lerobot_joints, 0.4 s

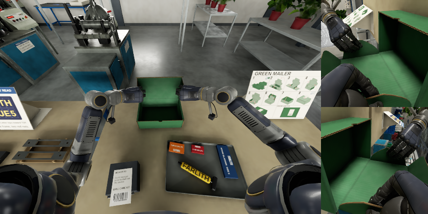R joints 60 64 -81 103 83 -42 -85, 560 -121 952, 81 13 -58, -14 99 2, 0, tips 15 36 123, 21 48 125, 4 50 123, -12 53 120, -27 52 108. L joints 45 35 -50 108 58 -68 -88, 548 119 951, 81 -6 -58, 5 100 -2, 0, tips 16 -37 123, 19 -49 124, 6 -49 125, -12 -54 120, -27 -53 109. Torso joints 520. Base. Head 0 50. Camera 110 0 1376, 64 0 -77, 0 -100 0
{"right_j1.pos": 59.6, "right_j2.pos": 64.0, "right_j3.pos": -81.3, "right_j4.pos": 102.6, "right_j5.pos": 83.5, "right_j6.pos": -41.6, "right_j7.pos": -85.3, "right_grip.pos": 0, "right_thumb_x.pos": 15.4, "right_thumb_y.pos": 35.9, "right_thumb_z.pos": 122.9, "right_index_x.pos": 20.6, "right_index_y.pos": 47.5, "right_index_z.pos": 124.7, "right_middle_x.pos": 3.5, "right_middle_y.pos": 49.7, "right_middle_z.pos": 123.4, "right_ring_x.pos": -12.3, "right_ring_y.pos": 52.8, "right_ring_z.pos": 119.9, "right_little_x.pos": -27.1, "right_little_y.pos": 52.0, "right_little_z.pos": 108.2, "left_j1.pos": 45.0, "left_j2.pos": 34.8, "left_j3.pos": -49.6, "left_j4.pos": 108.1, "left_j5.pos": 57.7, "left_j6.pos": -68.2, "left_j7.pos": -87.6, "left_grip.pos": 0, "left_thumb_x.pos": 15.9, "left_thumb_y.pos": -36.9, "left_thumb_z.pos": 122.8, "left_index_x.pos": 19.1, "left_index_y.pos": -49.1, "left_index_z.pos": 124.1, "left_middle_x.pos": 6.1, "left_middle_y.pos": -48.8, "left_middle_z.pos": 124.9, "left_ring_x.pos": -11.6, "left_ring_y.pos": -53.7, "left_ring_z.pos": 120.3, "left_little_x.pos": -26.7, "left_little_y.pos": -53.3, "left_little_z.pos": 108.8, "t1.pos": 519.6, "forward.pos": 0.0, "left.pos": 0.0, "turn_left.pos": 0.0, "pan.pos": 0.1, "tilt.pos": 50.0}

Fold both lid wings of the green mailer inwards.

{"right_j1.pos": 48.1, "right_j2.pos": 58.6, "right_j3.pos": -80.2, "right_j4.pos": 108.9, "right_j5.pos": 37.0, "right_j6.pos": -48.1, "right_j7.pos": -39.5, "right_grip.pos": 0, "right_thumb_x.pos": 18.5, "right_thumb_y.pos": 61.5, "right_thumb_z.pos": 112.0, "right_index_x.pos": 18.6, "right_index_y.pos": 26.9, "right_index_z.pos": 113.8, "right_middle_x.pos": 4.4, "right_middle_y.pos": 45.2, "right_middle_z.pos": 121.0, "right_ring_x.pos": -12.3, "right_ring_y.pos": 52.7, "right_ring_z.pos": 119.8, "right_little_x.pos": -27.1, "right_little_y.pos": 52.0, "right_little_z.pos": 109.1, "left_j1.pos": 31.5, "left_j2.pos": 32.7, "left_j3.pos": -51.6, "left_j4.pos": 111.6, "left_j5.pos": 23.4, "left_j6.pos": -65.0, "left_j7.pos": -57.8, "left_grip.pos": 0, "left_thumb_x.pos": 19.1, "left_thumb_y.pos": -61.3, "left_thumb_z.pos": 112.5, "left_index_x.pos": 19.1, "left_index_y.pos": -32.8, "left_index_z.pos": 116.0, "left_middle_x.pos": 5.2, "left_middle_y.pos": -39.9, "left_middle_z.pos": 119.0, "left_ring_x.pos": -11.6, "left_ring_y.pos": -53.6, "left_ring_z.pos": 120.2, "left_little_x.pos": -27.4, "left_little_y.pos": -53.5, "left_little_z.pos": 108.8, "t1.pos": 519.6, "forward.pos": 0.0, "left.pos": 0.0, "turn_left.pos": 0.0, "pan.pos": 0.1, "tilt.pos": 49.9}
